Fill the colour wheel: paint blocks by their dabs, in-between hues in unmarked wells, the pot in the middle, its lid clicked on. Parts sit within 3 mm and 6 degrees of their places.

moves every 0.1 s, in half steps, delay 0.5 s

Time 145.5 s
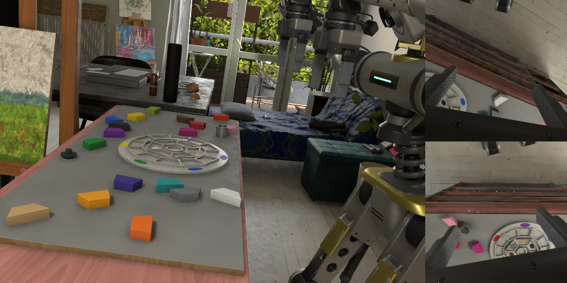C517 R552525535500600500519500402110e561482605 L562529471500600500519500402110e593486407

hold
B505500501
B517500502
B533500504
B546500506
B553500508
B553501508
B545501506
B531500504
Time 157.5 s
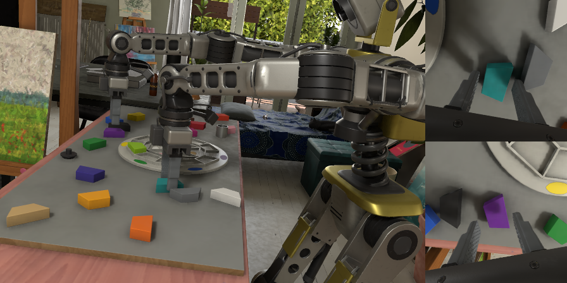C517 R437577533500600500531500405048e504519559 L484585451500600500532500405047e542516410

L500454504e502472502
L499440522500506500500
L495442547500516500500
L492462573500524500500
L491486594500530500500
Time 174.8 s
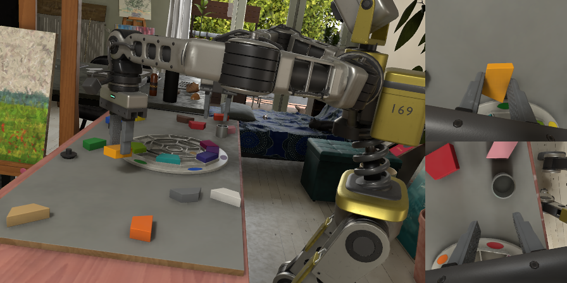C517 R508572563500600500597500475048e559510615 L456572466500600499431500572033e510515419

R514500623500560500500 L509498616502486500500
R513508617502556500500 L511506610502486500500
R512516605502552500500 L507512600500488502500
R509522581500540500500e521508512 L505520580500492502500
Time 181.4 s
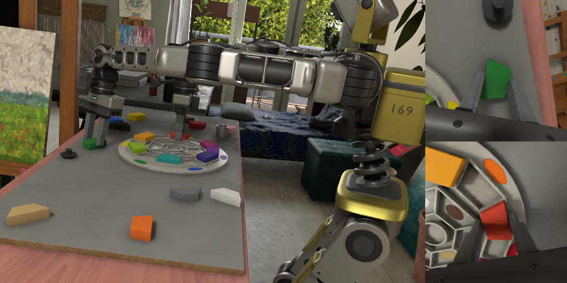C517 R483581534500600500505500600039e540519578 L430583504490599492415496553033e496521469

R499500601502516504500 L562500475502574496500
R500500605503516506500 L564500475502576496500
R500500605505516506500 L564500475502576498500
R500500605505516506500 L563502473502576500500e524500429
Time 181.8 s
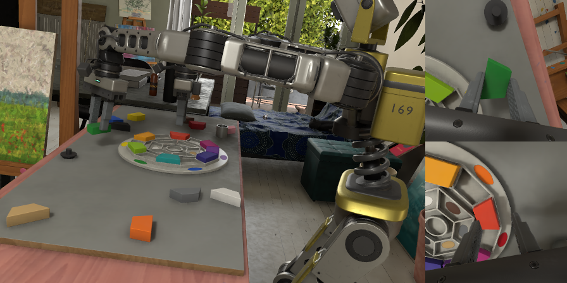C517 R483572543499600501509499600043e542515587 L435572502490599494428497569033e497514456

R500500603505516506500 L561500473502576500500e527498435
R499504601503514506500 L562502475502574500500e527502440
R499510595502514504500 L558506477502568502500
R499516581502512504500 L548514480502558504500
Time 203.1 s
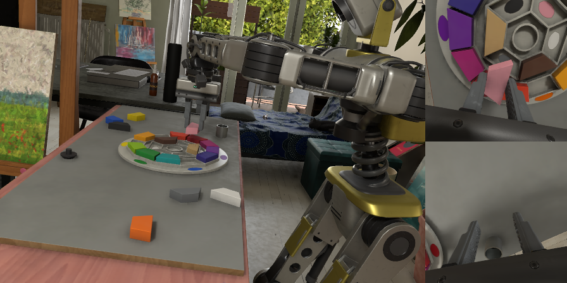C517 R493572580500600500549500587048e545518627 L491572521500600500400500507028e525516456

R413500512500588502500 L471500459500444500500
R413502512500586500500 L471500461500446500500
R417508512500582500500 L474506463500448500500
R425516513500574502500e448504431 L476512467500454500500
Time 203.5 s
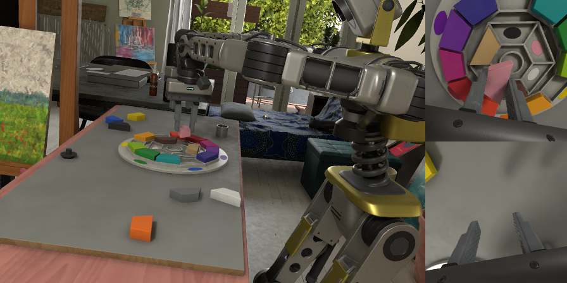C517 R474572582500600500591500541048e534515618 L485572512500600500406500467028e525516451

R443522511502558502500 L481520474500464500500
R459520507502542502500 L486522481498474500500e502504496
R478514503500522500500 L493514491498486500500
L498504498
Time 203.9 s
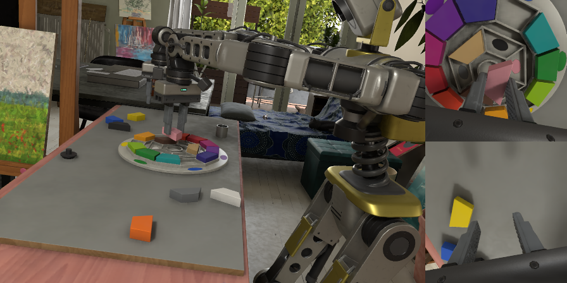C517 R456572585501600499598499478048e522516605 L479572504500600500427500432028e525516448

R500500502
hold
R500504500 L500502500
R500518500 L500510500
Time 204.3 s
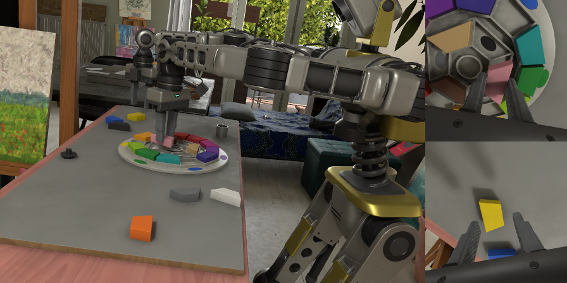C517 R444576586500600500582500442048e516518594 L475576499500600500446500416028e525518447

R500534502 L502522500
R500536502 L500524500502500500500
R500528500500500502500 L500520500
R500518498 L500514500
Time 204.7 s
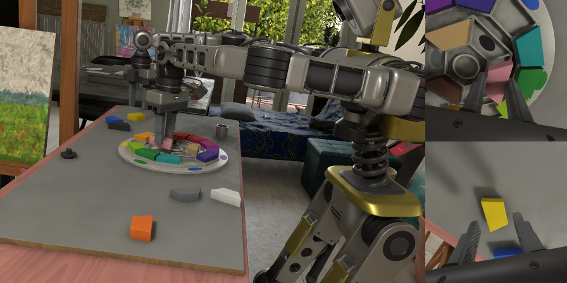C517 R444577586500600500581500442048e516518595 L475577499500600500446500416028e525518447

R500510500500500500483 L500510500500500500506
hold
L500502500
hold
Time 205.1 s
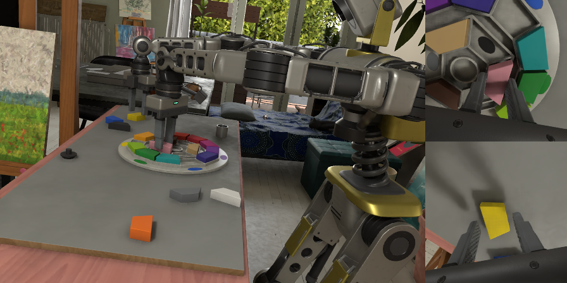C517 R444583586500600500581500442048e516521595 L475581499500600500446500416028e525520446

R500496500 L500496500
R500476500 L500476500
R502454496 L504456496500500502509
R505440473500494500500 L514450482
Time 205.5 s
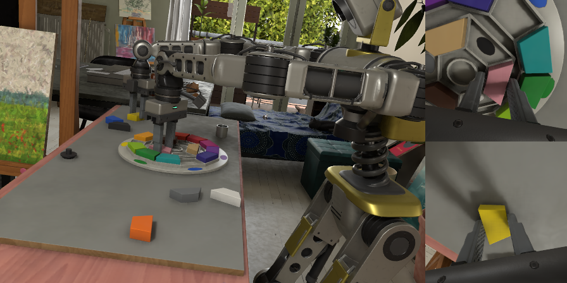C517 R444585586500600500581500442033e515522595 L475582499500600500446500416034e525521446

R510442447502488500500 L528458463500498500500
R513462416502482500500 L544476441500496498500e515476424
R516486393500478500500e494482481 L556492425500496498500
R520498379500474500500 L561500419500494500500
R522500375500472500500 L565502414500494500500
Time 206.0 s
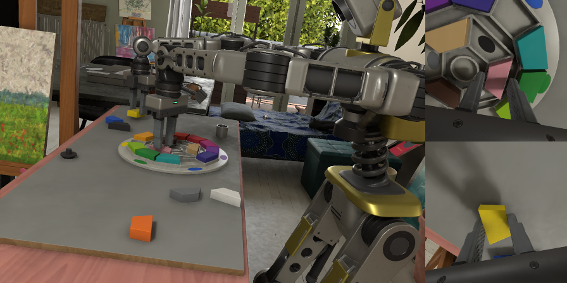C517 R444578586500600500582500442033e516518595 L476576498499600500446500416043e525517443

R522500375500472498500 L566502412500494498500
R520500375500474498500 L566502412500494498500
R520502375498474500500e480496434 L564500412500494498500e562498412
R520502375498474500500e484496429 L565502414500496498500e569496420
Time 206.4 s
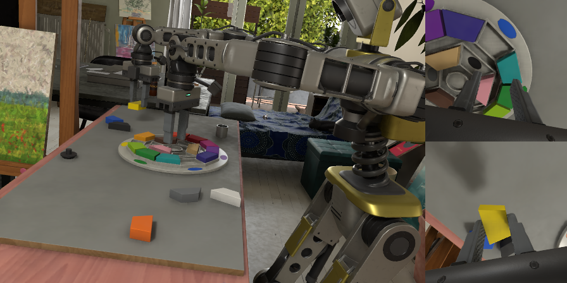C517 R447572567499600501589501454033e514515591 L486572485499600500448500414043e530514424

R519506383500474500500e487502425 L563510418500496498500e570502430
R518512393500476500500e489510425 L556516425500496498500
R513518418500482500500e495508438 L542522443500496498500
R510522443498488500500e497514458 L530522460
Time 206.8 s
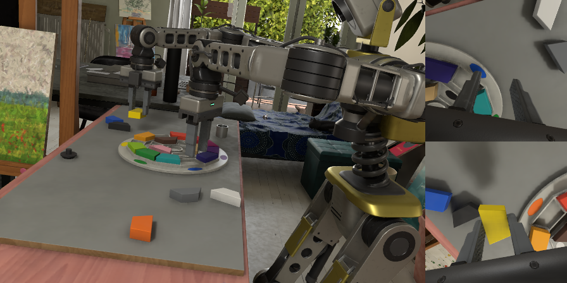C517 R452572540500600501596500473033e510515579 L500572467499600501452500412043e542514404

R505516471498494500500e497512478 L516516480498498500500
R501506490e499504492 L505506493
hold
hold
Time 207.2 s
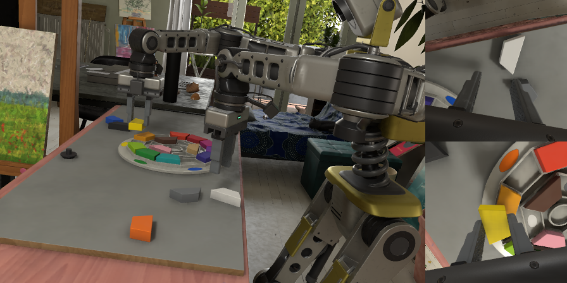C517 R456574516500600501600500491033e508516564 L512574450500600501455501411043e557515391

R500510502 L500518500
R500522502 L500534500
R500526502 L500536500500502498500
R498520500 L500528500
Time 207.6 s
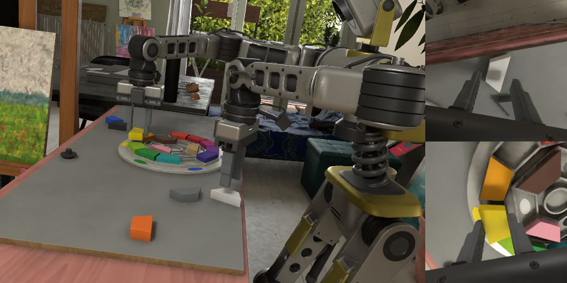C517 R457577510500600500600500495033e508517561 L515577446499600500456500410043e559516389

R498514500 L500518500
R500510500500500502506 L500508500500500502483
hold
R500502502500500500500
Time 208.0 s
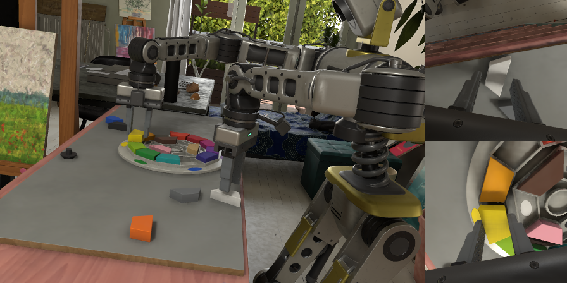C517 R457580510500600500600500495033e508519561 L515582446500600500456500410043e559519389

hold
R500496500 L500498500
R502476498 L500478500
R500456500500498500504 L498454502
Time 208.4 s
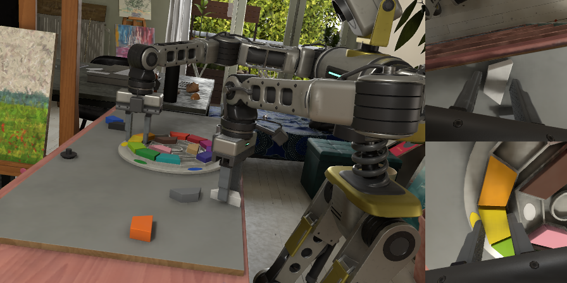C517 R457582510499600500600501495039e508520561 L515585446500600500455500411028e559520389

R495450513500486500500 L486440518500510500500
R489458527500474502500 L472442539500520500500
R480476540500460504500 L457462561500530500500
R475492549500448504500e502492532 L446486575500540500500e433488562
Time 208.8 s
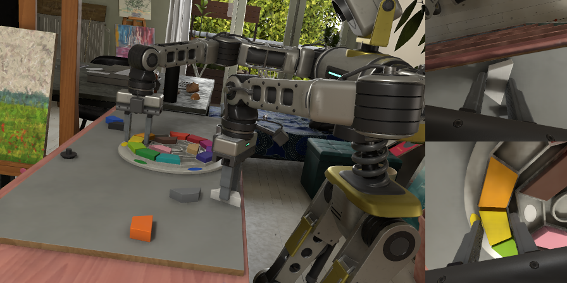C517 R457582510499600500600501495039e508519561 L515584446500600500455500410028e559519389

R474500555500442504500e504496536 L439500583500544500500e426492575
R473500560501440506500e504500538 L438502588500546500500e429496583
R473500560501438506500e504502536 L438500590500546500500e436502588
R475500559503438506500 L438500590500546500500e442504593
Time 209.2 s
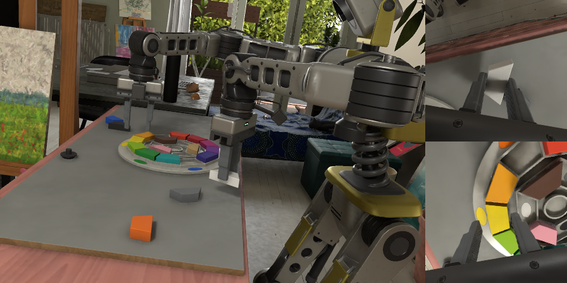C517 R455572514498600500600502508043e508516565 L511573452500600500447500415028e552515395

R475500559503438506500 L436500590500548502500e451504596
R473502560505438506500 L436500590500548502500e457508602
R473500560505438507500 L436500588500546502500e466510605
R474500557505438507500 L436500588502546502500e474508610
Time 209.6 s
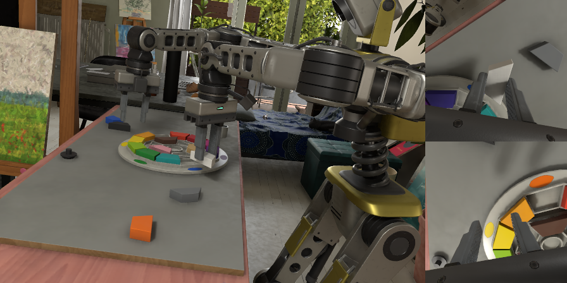C517 R450572526495600499587505549043e509515572 L498572470500600500422500437028e537514412

R476506555505442506500 L439506583502544502500e481508617
R476514551505448506500 L444512575500540502500
R482520538505458506500 L456520557500532502500
R487520528504470504500 L468522540500522502500
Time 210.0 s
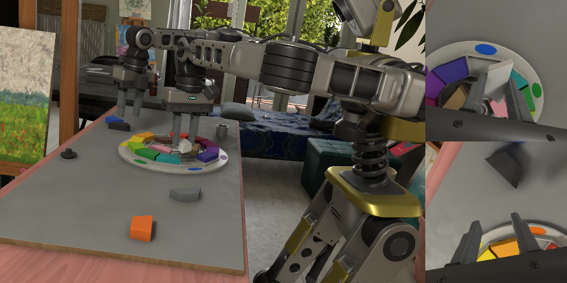C517 R444572539491600498556506583043e510516578 L485572489501600500406500467028e527515434

R493514513502484502500 L482516520
hold
L498500498500500500500
hold
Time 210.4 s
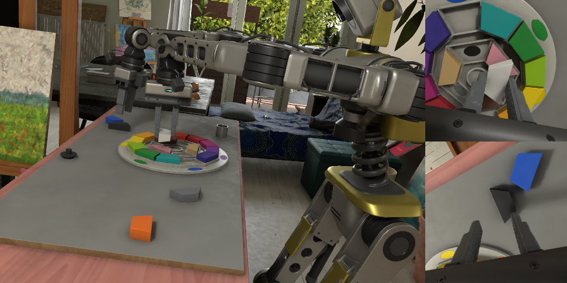C517 R439574550488599497519505598043e511518582 L473574506501600500400501498028e525518458

hold
R500518500 L500512500
R500536500 L500524500
R500540500 L500526500
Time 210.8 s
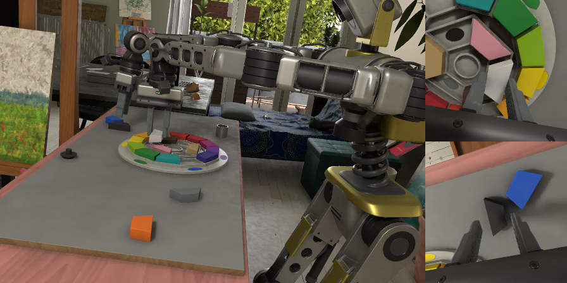C517 R438576552487599497508504600043e511519582 L470576510500600500400500504028e526520464

R500530500 L500520502
R500516500 L500514500
R500508500500500500482 L500512500500500500506
hold
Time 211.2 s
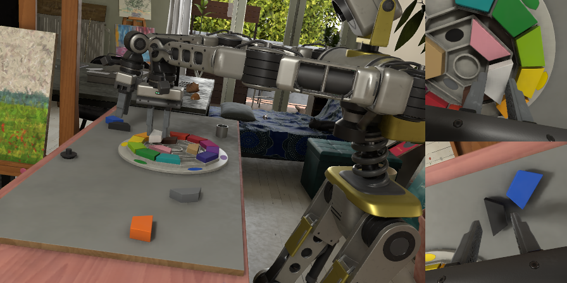C517 R438579552487599497509504600043e511521582 L470578510501600500400501505028e526521464

hold
hold
R500496500 L500496500
R500478500 L500476500
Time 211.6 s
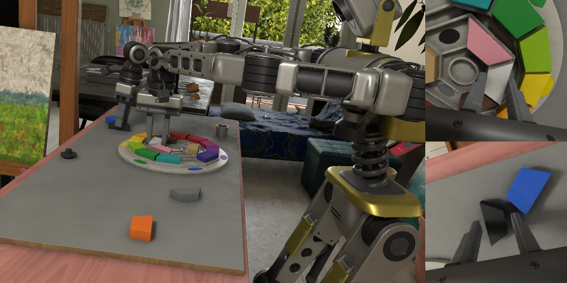C517 R438584552487599497509504600042e511523582 L470582510500600500400500505028e526523464

R502454498 L502456496500502500505
R518442482500494500500 L509450477500512500500
R536444462500488500500e506466519 L519458452500524500500
R555464439500482498500e508472521 L527476422500536500500
